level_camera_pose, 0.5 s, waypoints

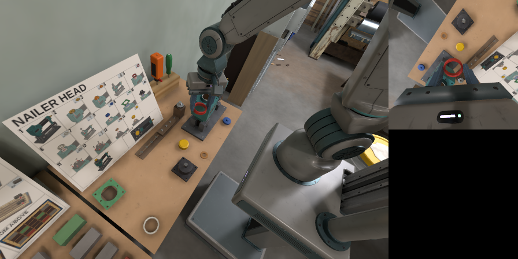R 89 421 416, 0 100 0, -97 0 -23, 48. Base. Camera 650, 13 79 59, 99 -16 0
R522605354500600500403500477048 B500500500

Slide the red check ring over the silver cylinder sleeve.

R530604375501600500403501477042
